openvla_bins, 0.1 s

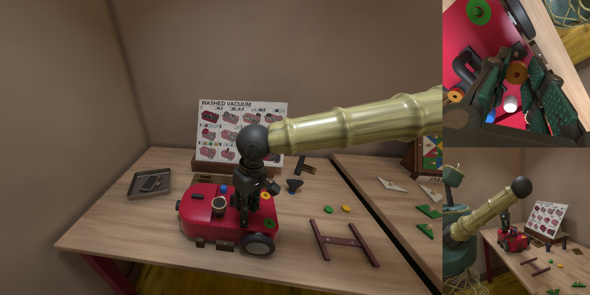R 76 183 493, -1 85 53, -85 27 -45, 25. Base. Camera 624, 0 -85 -52

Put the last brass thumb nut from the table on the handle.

128 133 130 128 129 126 34 128 128 128
